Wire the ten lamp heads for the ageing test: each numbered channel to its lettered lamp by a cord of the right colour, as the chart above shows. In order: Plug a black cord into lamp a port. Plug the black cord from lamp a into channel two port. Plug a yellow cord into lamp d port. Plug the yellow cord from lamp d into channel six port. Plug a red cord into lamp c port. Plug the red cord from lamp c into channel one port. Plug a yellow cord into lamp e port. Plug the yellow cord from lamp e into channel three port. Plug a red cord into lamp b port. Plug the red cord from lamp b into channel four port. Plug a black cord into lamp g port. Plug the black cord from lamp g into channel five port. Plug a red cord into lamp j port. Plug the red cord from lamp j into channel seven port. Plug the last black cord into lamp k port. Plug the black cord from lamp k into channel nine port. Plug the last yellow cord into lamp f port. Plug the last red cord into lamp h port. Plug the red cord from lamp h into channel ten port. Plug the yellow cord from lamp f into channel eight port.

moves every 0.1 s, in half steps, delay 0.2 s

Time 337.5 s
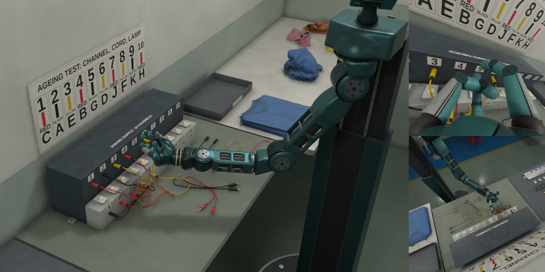C532 R450753640426504567567512573027t500529606i515509652m484509652e571747612

R513498510562490487500
R515498514572488484500
R515496514575488484500
R515498516575488484500
R515496516575488484500
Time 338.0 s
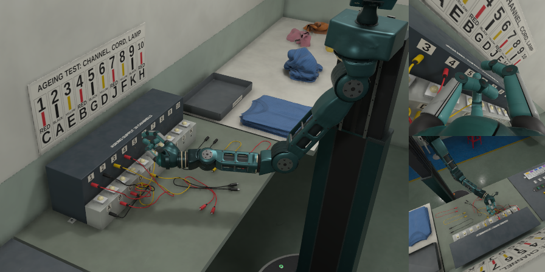C532 R453751642420480556559465573027t500529606i515509652m484509652e576750616

R514492518575488484500
R516492519574490481500
R516490519574490481500
R516490519574490481500
R516488519573490483500
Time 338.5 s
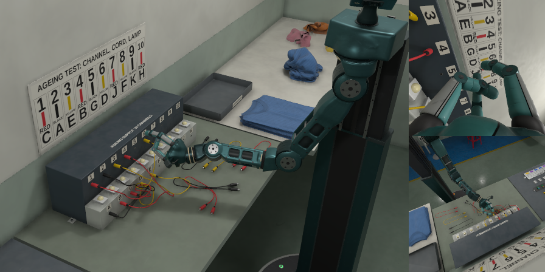C532 R456750645411465530546422542027t500529606i515509652m484509652e580751620

R516486519573492483500
R516484519574492481500
R516482519574492478500
R516480519572492477500
R514478518572494477500
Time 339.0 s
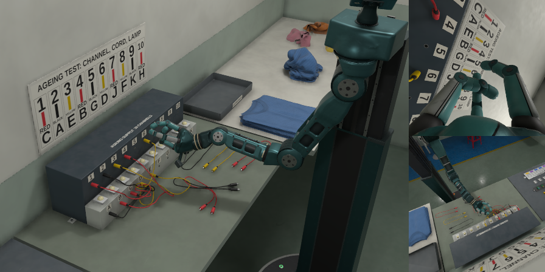C532 R460747649404471500529405486027t500529606i515509652m484509652e582752624

R514478515571494476500
R515478514566496475500
R512482511553498480500
R508488506536498485500
R503494502518498493500
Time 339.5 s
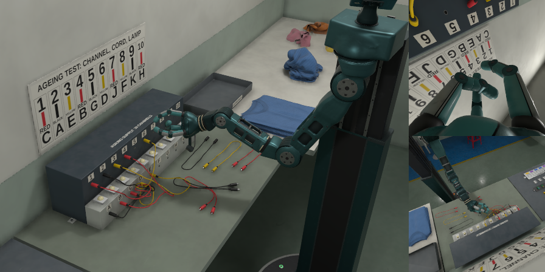C532 R465742653401501483511431428027t500529606i515509652m484509652e581751626

hold
R498500499500500500500
hold
hold
hold
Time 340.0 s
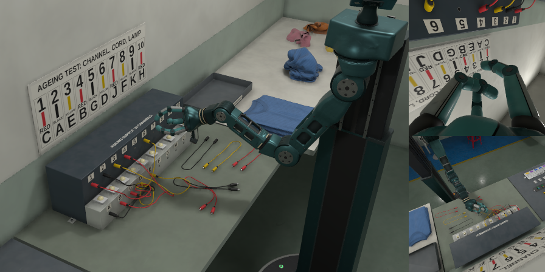C532 R465741654402508482509440421027t500529606i515509652m484509652e580750626

B505500497
B515500493
B526500487
B537499482
B546499477
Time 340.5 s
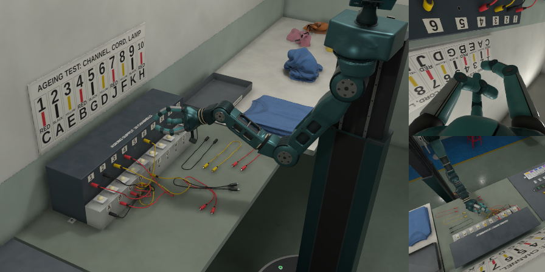C532 R464741654402508484508439421027t500529606i515509652m484509652e579750625

R498500499 B555499475
B561499472
B566498468
B570498465
B572498465
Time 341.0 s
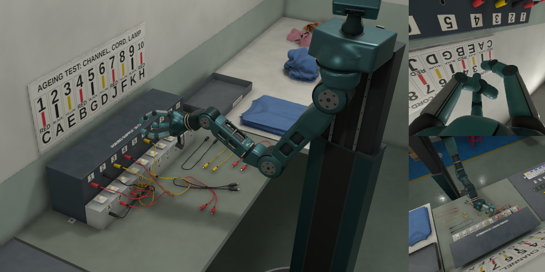C532 R451741646401508492501439420027t500529606i515509652m484509652e564750609

B572498466
B569498466
B565498469
B560498471
B553498475
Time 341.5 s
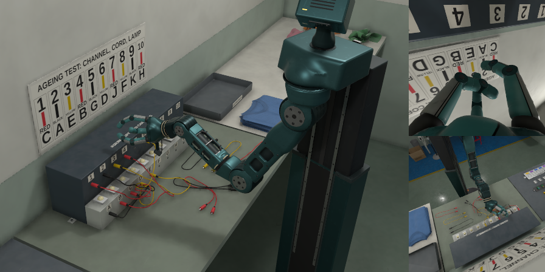C532 R432741639400508505491440421027t500529606i515509652m484509652e540750589

B545499479
R502500501 B535499485
B525499489
B513500494
R503498502
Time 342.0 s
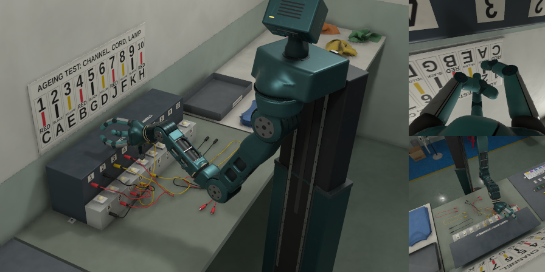C532 R419741636401508513485440422027t500529606i515509652m484509652e522750576

hold
hold
hold
hold
hold
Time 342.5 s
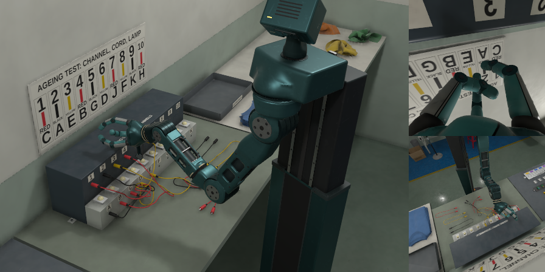C532 R418741636401508513485439422027t500529606i515509652m484509652e519750574

hold
hold
hold
hold
R516506499504502495500
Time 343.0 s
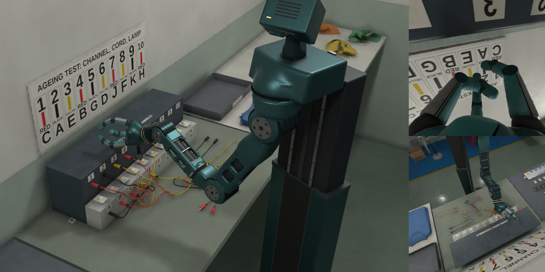C532 R418741636401508513485440422027t500529606i515509652m484509652e519750574

R536512502508506489500
R568520506516510479500
R591524506522514471500
R612534504522520464500
R624538506521522458500
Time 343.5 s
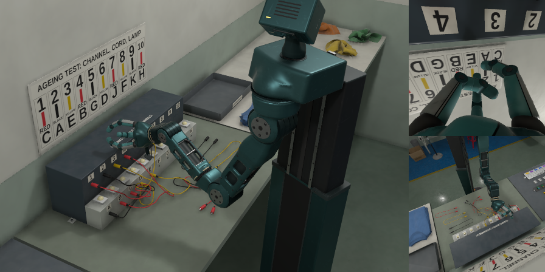C532 R428744637403517519475448418027t500529606i515509652m484509652e523752572

R627540508519524454500
R627540508515526454500
R624544508511528453500
R622548507506528452500
R620552508500528450500
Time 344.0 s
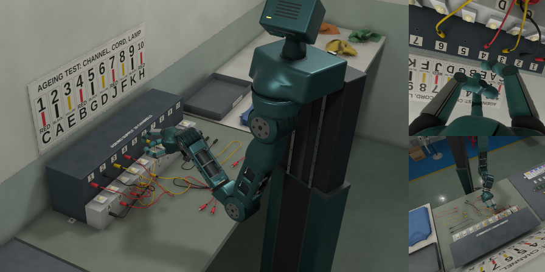C532 R460755639422546542444477421027t500529606i515509652m484509652e535758562

R617558508496528449500
R613564510491530448500
R610568510485530446500
R607568511482532444500
R603570513479534442500
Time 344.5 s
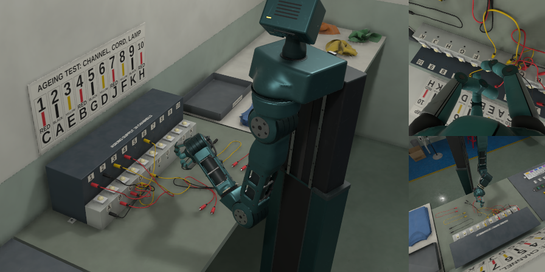C532 R494772641465576555421508439027t500529606i515509652m484509652e541759557

R599568515475534441500
R595564514472534441500
R582556514469532444500
R566546512472526451500
R546530509477518465500
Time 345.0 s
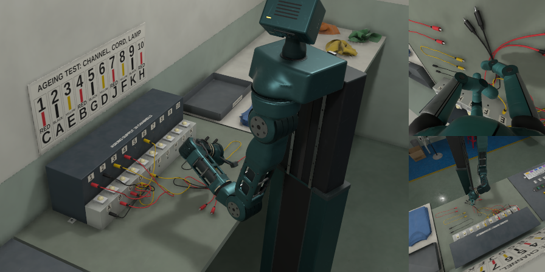C532 R518788644517590540417535456027t500529606i515509652m484509652e537758563

R528520506484512475500
R513510502490506487500
R504504501496502495500
hold
hold
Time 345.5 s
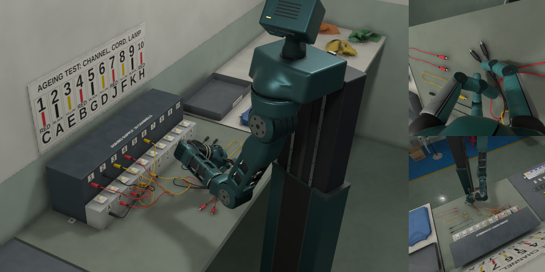C532 R528794645542588522422548460027t500529606i515509652m484509652e530754573

R506510505500510500500
R514520508500518500500
R519530512500526500500
R519534512500526500500
R515532506500518500500
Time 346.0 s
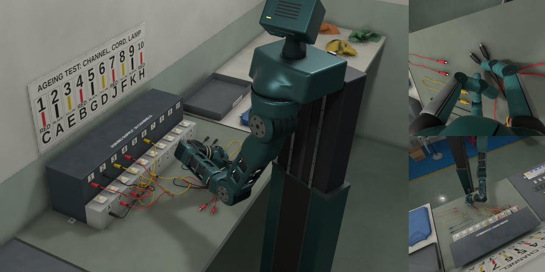C532 R530798646545588517418548468027t500529606i515509652m484509652e528752577

R510528503
R504518501
Rm500500501
Ri502501502
Rm499501502
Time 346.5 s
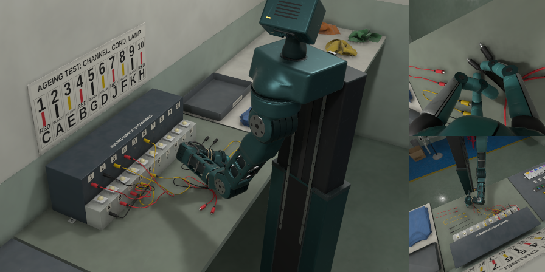C532 R532802647546588514416548476026t500529606i515508652m485509652e527751581

Ri503502503m498501503
Ri504502503m497502503
Ri505503503m496502503
hold
Ri498499500m502499500
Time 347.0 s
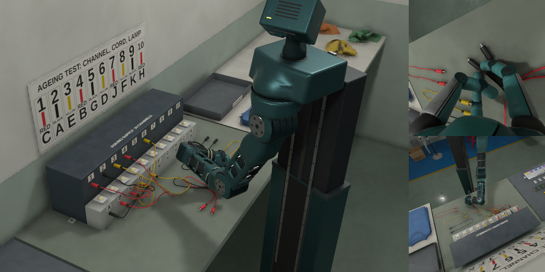C532 R532802647546588514416548475025t500529606i514508653m486508653e527751581

Ri483490490m517490490
hold
hold
Ri490495494m510495494
hold
Rt500500499
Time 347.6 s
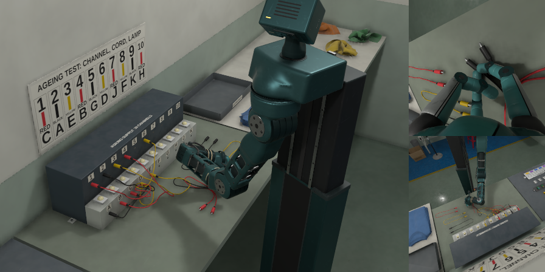C532 R532803647546588514416548475015t500529606i508504649m492505650e527751581

Rt500500498
Ri491495495
hold
hold
R501500498
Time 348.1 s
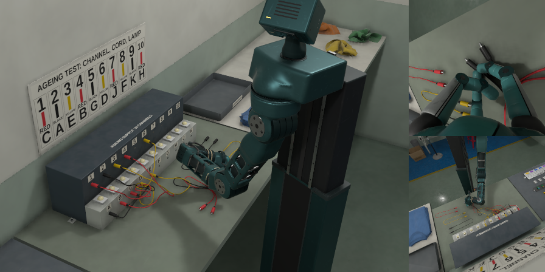C532 R532803647546588514416548475015t500529604i508505649m492505650e527751581

R501498498
R501496498
R502492501
R500480500503498500500
R498468499509494502500
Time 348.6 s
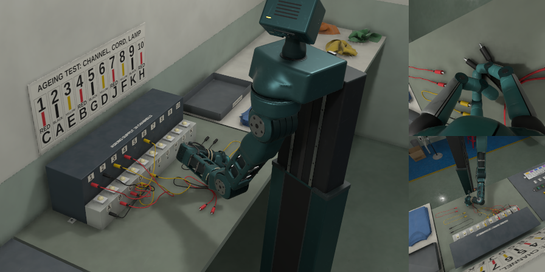C532 R532802647546588514416548475014t500529604i507504649m493504649e528751580

R498460496520480503500
R496456495532464501500
R495454494538450496500
R494456495542440491500
R492460497539434485500
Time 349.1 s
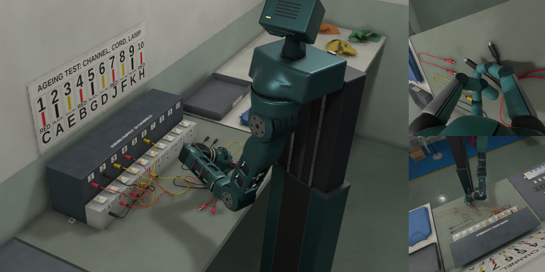C532 R531793647541584535420552469014t500529604i507504649m493504649e533755571

R490460497537432481500
R488458499534432478500
R487456500531432476500
R485454504526434472500
R477456508523436470500
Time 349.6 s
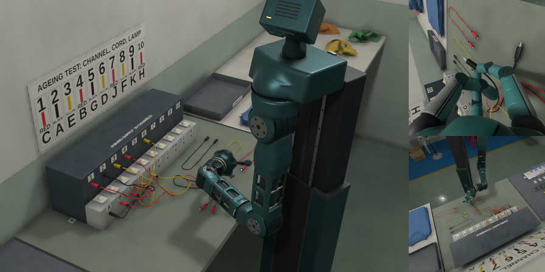C532 R529782648518562576454574451014t500529604i507504649m493504649e551760547

R466468515517438468500
R453484522510440467500
R439502531501440466500
R425510539497440465500
R424516541493442467500
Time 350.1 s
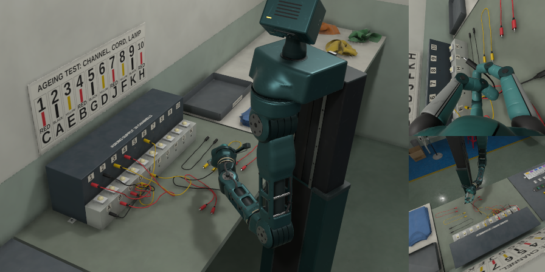C532 R520773652488549586504587451014t500529604i507504649m493504649e557758534

R430518540490448467500
R433522539484450465500
R425520543480446460500
R421524545477446458500
R422530544474450458500
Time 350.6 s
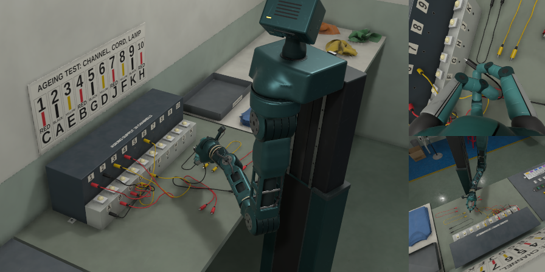C532 R500778661467564570552574457014t500529604i507504649m493504649e549760548

R432534537477460465500
R454536525484476478500
R473534512490488490500
R488520503
hold
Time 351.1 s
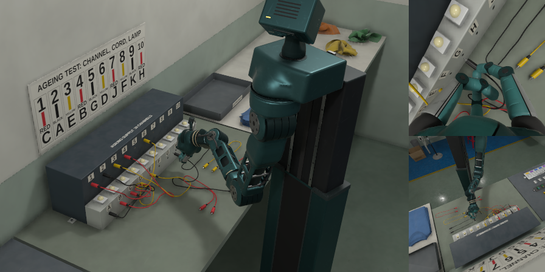C532 R484788670469584545583547469014t500529604i507504649m493504649e539755576

R500500500
hold
hold
R500500500
R496500502498502496500
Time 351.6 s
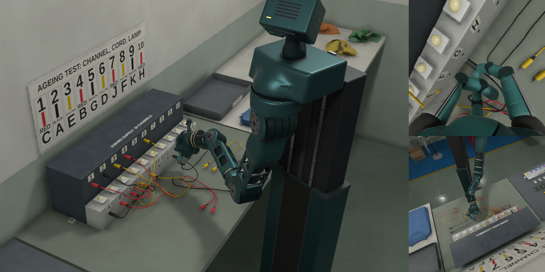C532 R483789670469584544583546470014t500529604i507504649m493504649e538754578

R489502504494504488500
R484508508492504484500
R485518506494504485500
R490522507494502491500
R489514504498502496500
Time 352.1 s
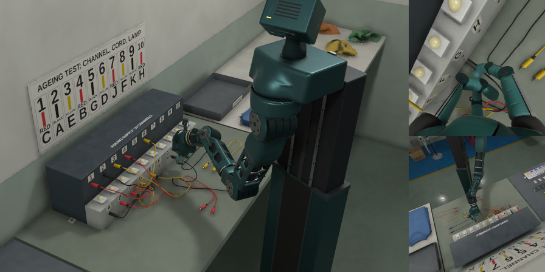C532 R481791671478589541586537466014t500529604i507504649m493504649e535752581

R491502506
R489500504
R491500506
hold
hold
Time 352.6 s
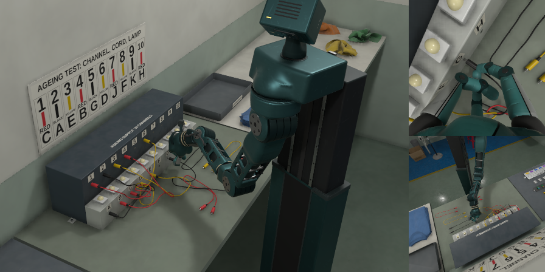C532 R479793672480589540587535464014t500529604i507504649m493504649e533751583

R497498500506496509500
R498498499510492520500
R501498498514490528500
R503498500517490533500
R504500498519490534500
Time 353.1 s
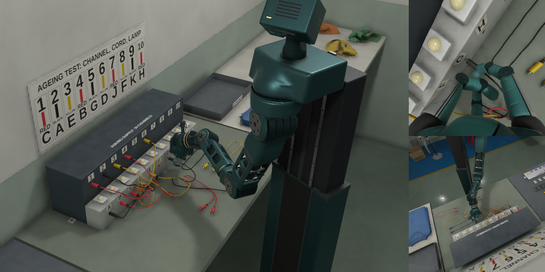C532 R479793672472586543584544469014t500529604i507504649m493504649e535752582

R504500498517490533500
R504500498517490530500
R504500501517492528500
R496500505511494518500
R488498509
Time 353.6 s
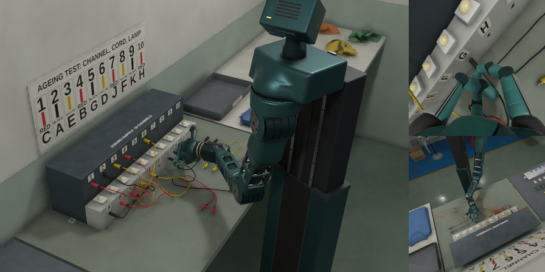C532 R480793672446567551571569484014t500529604i507504649m493504649e541755577

R483496510500498503500
R478498509
R480498510
hold
R496498502502500501500t500500501
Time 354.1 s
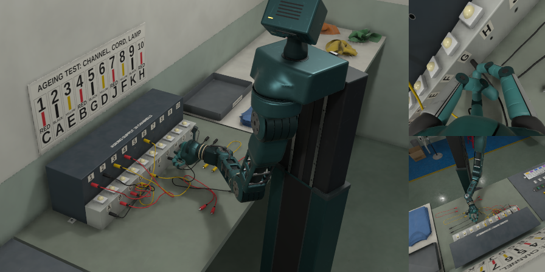C532 R478792673441562552567573488015t500529604i507504649m492505649e541754579

R504498498t500500502
R505500496
hold
hold
hold
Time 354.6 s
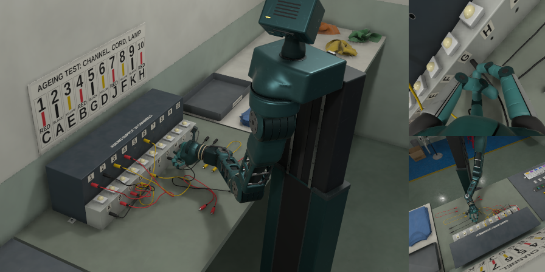C532 R478793673441562552567574488015t500529606i507504650m492504649e541754578

Rt500500497i507504499m494504499
Rt500500498i508505499m492505499
hold
Ri508505502m492505502
Rt500500501i503502503m497502503
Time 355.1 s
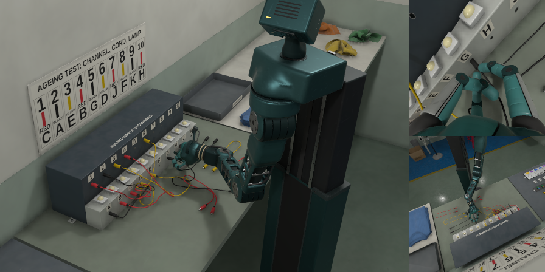C532 R479793672441562552567574488022t500529604i513507648m488507648e541754578

Rt500500502i500500503m499500503
Rt500500502
Ri498499501m502499501
hold
hold
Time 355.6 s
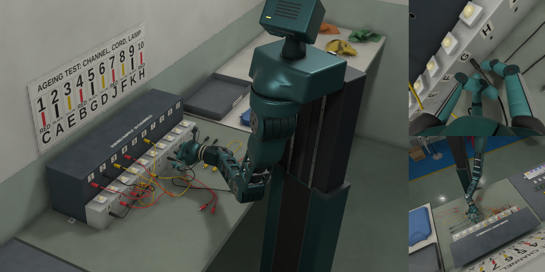C532 R479793672441562552567574488028t500529606i516509652m484509652e541754578

R503476500
R506448502500504503500
R512420521504518508500
R517404543504534515500
R524402561504550525500
R534414568502562531500
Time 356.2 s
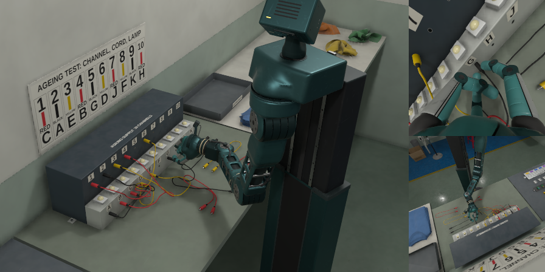C532 R480783674442560555564575485027t500529606i515509652m485509652e542755576

R547442561496570535500
R558464549491572536500
R566492532485572536500
R570512517482572534500
R571540499477572530500
